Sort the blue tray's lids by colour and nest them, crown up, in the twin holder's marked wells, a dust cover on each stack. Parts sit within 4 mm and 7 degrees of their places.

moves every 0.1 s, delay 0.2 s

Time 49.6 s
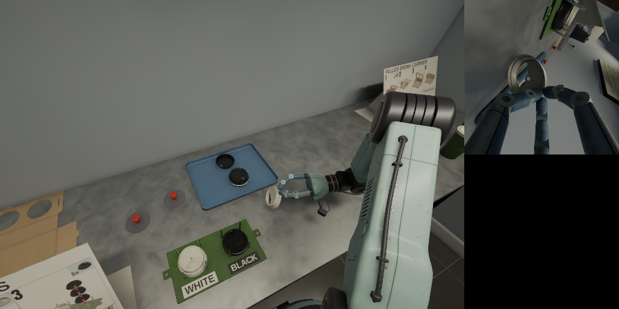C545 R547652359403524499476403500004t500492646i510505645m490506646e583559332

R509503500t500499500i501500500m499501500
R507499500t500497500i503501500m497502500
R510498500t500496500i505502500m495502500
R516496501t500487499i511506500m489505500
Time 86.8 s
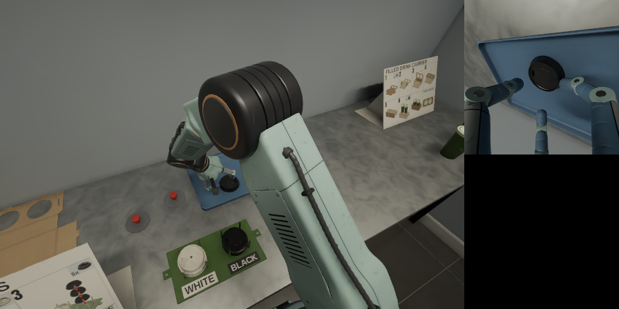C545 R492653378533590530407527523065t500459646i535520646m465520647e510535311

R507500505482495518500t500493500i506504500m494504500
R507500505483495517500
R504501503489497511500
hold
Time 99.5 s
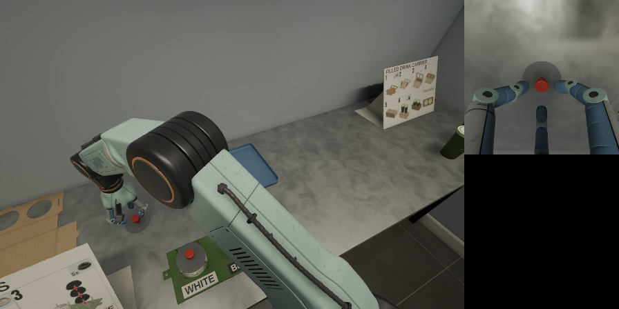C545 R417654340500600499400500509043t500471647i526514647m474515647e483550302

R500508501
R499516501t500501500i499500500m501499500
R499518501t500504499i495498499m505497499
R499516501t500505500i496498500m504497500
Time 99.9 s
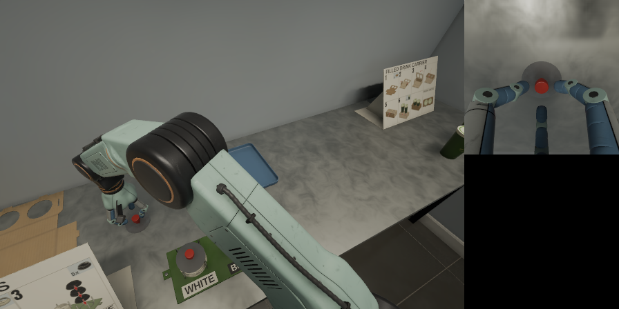C545 R417659340500600499400500509042t500471647i525514647m475515647e482552302

R500511500t500512500i490494500m510494500
R500507500t500511500i491494500m510494500
R500504500t500511500i490494500m510494500
Rt500502499i497498498m503498498
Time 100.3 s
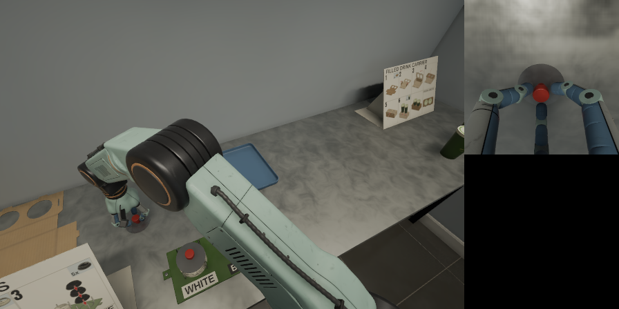C545 R417663341500600500400500509023t500482647i517510647m483510647e480555303

Rt500504497i493496496m507496496
Rt500508495i489494493m511494493
hold
Ri490495495
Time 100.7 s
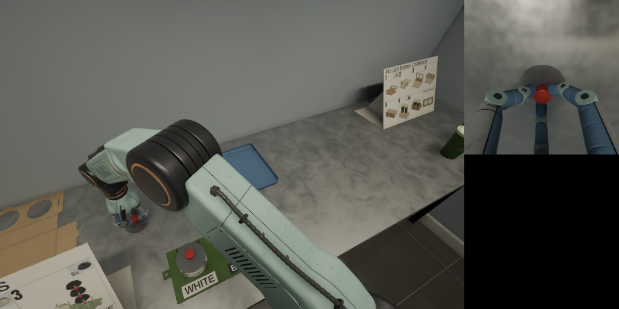C545 R417663341500600500400500509020t500483646i516509646m484509646e480555303

R500498500m510495495
R500490500t500507497
R501479499
R508470498
R517466496
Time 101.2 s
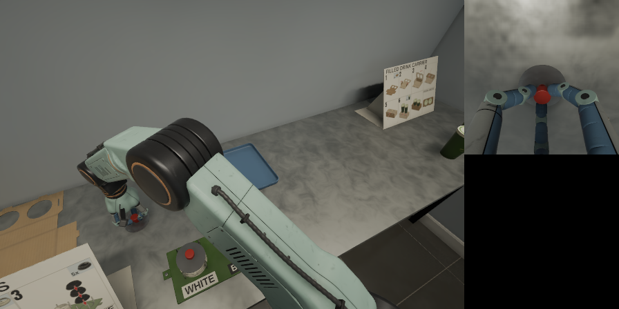C545 R417657340500600500400500509020t500483646i516509646m484509646e482552302

R532472494
R544481491
R551484489
R551485488
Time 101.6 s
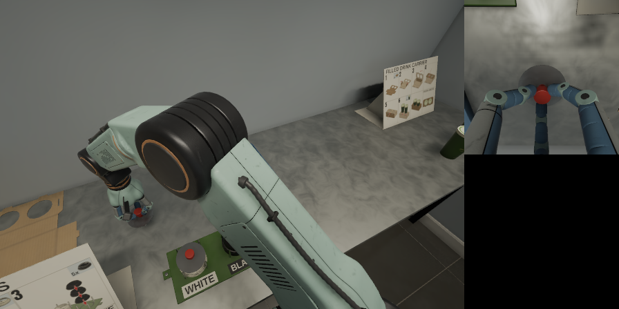C545 R430647338500600500400500509020t500483646i516509646m484509646e492538299

R552487488
R552489489
R552490489
R552492489
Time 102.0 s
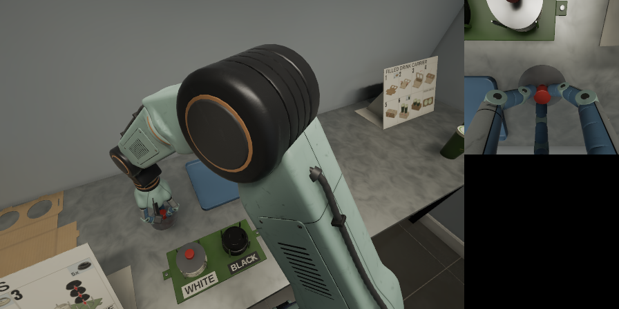C545 R452642333499600500400499509020t500483646i516509646m484509646e508524293

R552494489
R552496488
R552498488
R552500489
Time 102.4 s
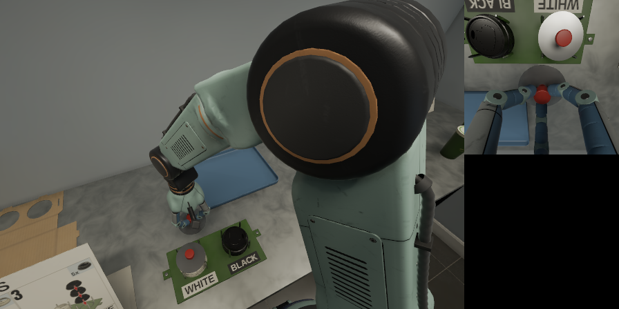C545 R478639327499600500400499509020t500483646i516509646m484509646e522516286

R551501489
R548503489
R533511493
R517519497
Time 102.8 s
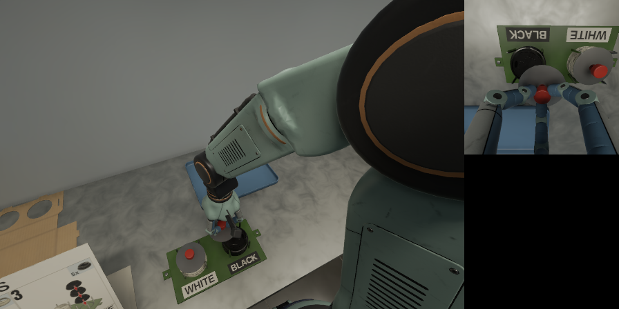C545 R499640322499600500400499509020t500483646i516509646m484509646e533511279

R506519499
R501515500
R501513500
R500512500t500505497i493496496m508496496
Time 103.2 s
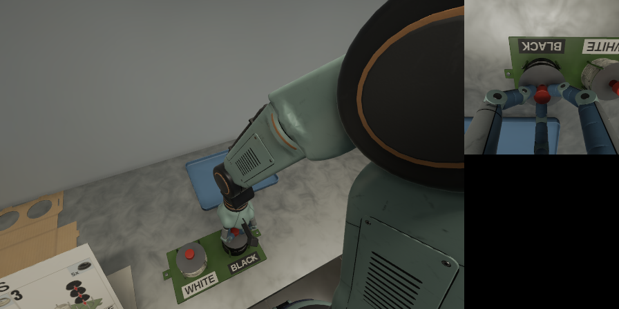C545 R502647321500600500400500509020t500483646i516509646m484509646e531513282

R499508500t500502499i497499499m503499499
R500504500t500499500i501501500m499501500
Rt500497500i503502500m497502500
Rt500495500i504502500m496502500
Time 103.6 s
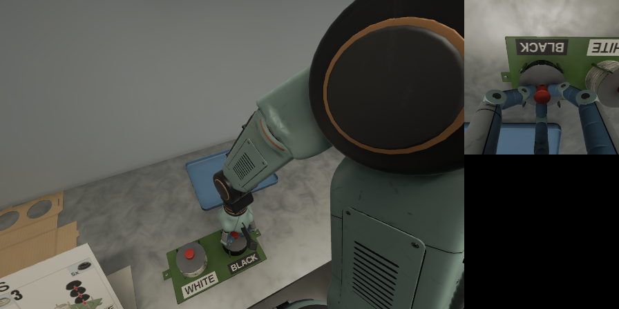C545 R502651321500600500400500509022t500482646i517510646m484509646e529514285

Rt500491500i508504500m492505500
Ri505503500m494504500
R500498500
R500483500t500496500i503502500m496502500
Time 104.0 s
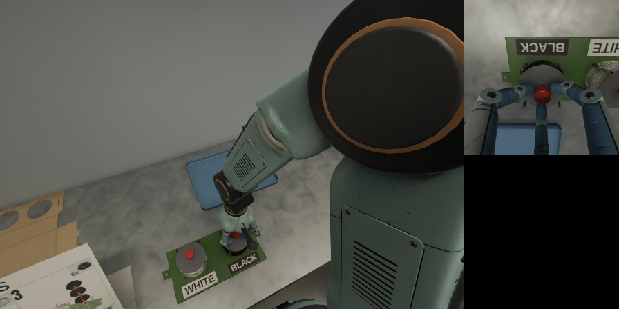C545 R502651322500600500400500509037t500474646i524513646m477513646e529514286

R499466500t500494500i505503500m495503500
R500460500m495503500
R500462500t500495500i504503500m496502500
R500463501t500494500i505503500m495503500
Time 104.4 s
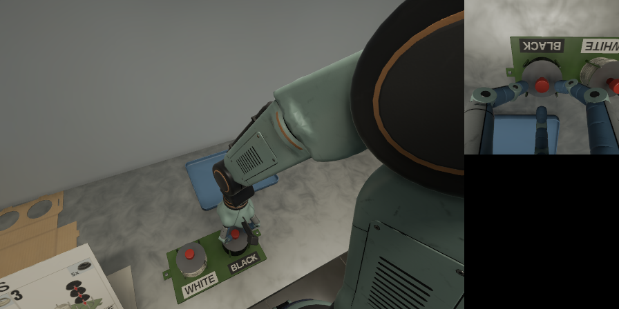C545 R502639322500600500400500509049t500468646i528516646m472516646e536510276

R500464500i505503500m495503500
R500467500t500493500i507504500m493504500
R500471500
R500482500
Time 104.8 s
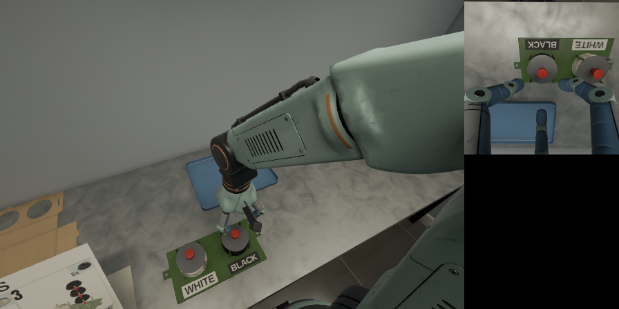C545 R502622322500600500400500509065t500460646i535520646m465520647e543508266

R499493500
hold
hold
hold
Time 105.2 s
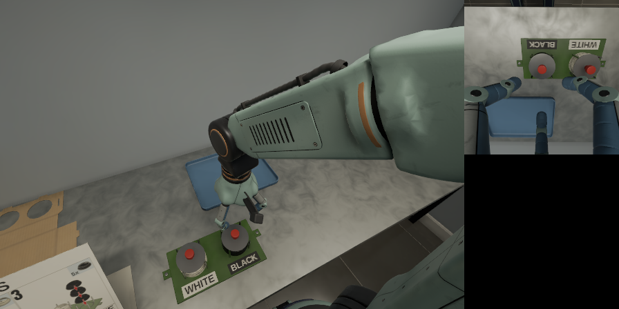C545 R502618321500600500400500509069t500458646i537521646m463521646e545508263

hold
hold
hold
hold
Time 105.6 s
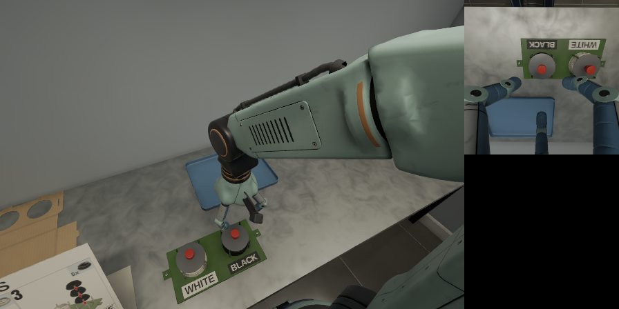C545 R502618321500600500400500509069t500458646i537521646m463521646e545508263

hold
hold
hold
hold
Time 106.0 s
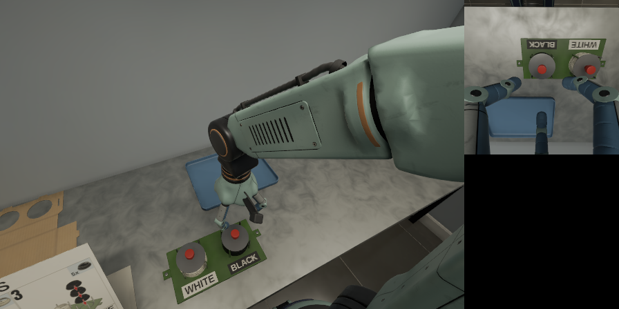C545 R502618321500600500400500509069t500458646i537521646m463521646e545508263

done
